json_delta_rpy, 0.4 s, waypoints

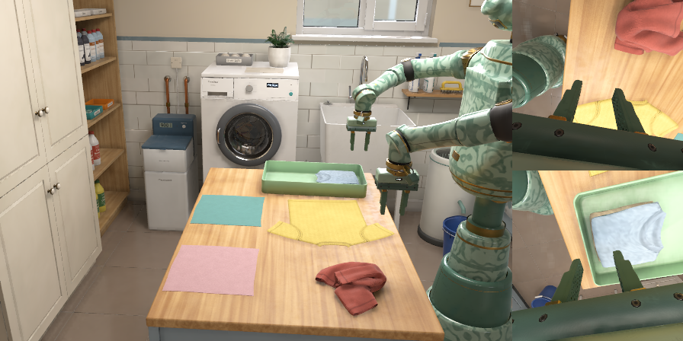R 418 -292 184, 0 0 -100, 100 1 0, 44. L 403 291 186, 1 -1 -100, 100 0 1, 44. Base. Camera 723 1548 778, 5 -93 -36, -100 -6 1

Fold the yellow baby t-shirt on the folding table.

{"right": {"position": {"x": -0.5, "y": -1.6, "z": -0.3}, "rotation": {"roll": 0.1, "pitch": 0.0, "yaw": 0.0}}, "left": {"position": {"x": -0.3, "y": -1.6, "z": 0.7}, "rotation": {"roll": 0.1, "pitch": 0.0, "yaw": 0.0}}, "base": {"forward": 1.2, "left": 9.7, "turn_left": 0.0}}
